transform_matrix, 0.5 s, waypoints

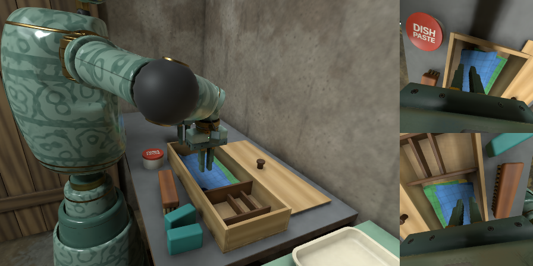R 344 -321 905, 0 -1 -100, -100 -1 0, 14. L 347 -125 905, 0 0 -100, 100 3 0, 14. Base. Camera 80 -848 1263, 38 84 -39, 91 -40 3
right matrix: 0.012 -1.000 0.005 0.344 -1.000 -0.012 -0.006 -0.321 0.006 -0.005 -1.000 0.905; gripper: 0.014
left matrix: -0.025 1.000 0.003 0.347 1.000 0.025 -0.004 -0.125 -0.004 0.003 -1.000 0.905; gripper: 0.014
base: 0.000 0.000 0.000

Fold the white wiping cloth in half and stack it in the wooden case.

right matrix: 0.012 -1.000 0.003 0.370 -1.000 -0.012 -0.009 -0.321 0.009 -0.003 -1.000 0.945
left matrix: -0.025 1.000 0.001 0.372 1.000 0.025 -0.004 -0.125 -0.004 0.001 -1.000 0.945
